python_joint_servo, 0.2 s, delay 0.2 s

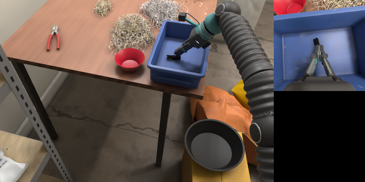R joints 67 46 36 31 82 117, 468 -654 40, 57 -4 -82, -7 -100 0, 0. Torso joints 136. Camera 411 101 649, 19 -64 -75, -96 -28 -1
arm.servo_j([1.168, 0.797, 0.636, 0.544, 1.423, 2.039])
arm.gripper.move(0.000)
torso.move(0.136)

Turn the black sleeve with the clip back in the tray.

arm.servo_j([1.169, 0.849, 0.516, 0.541, 1.486, 2.068])
arm.gripper.move(0.032)
